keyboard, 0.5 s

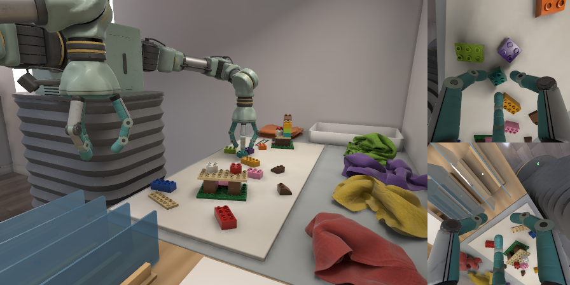R -211 127 478, 0 100 0, 13 0 99, 47, tips 0 -31 146, 28 16 146, -27 16 147. L 113 262 1012, 0 100 0, 93 0 37, 47, tips 0 31 147, 28 -16 146, -27 -16 147. Base. Camera 317, 0 24 97, 100 0 0

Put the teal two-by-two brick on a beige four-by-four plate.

L> a1 f4 s2
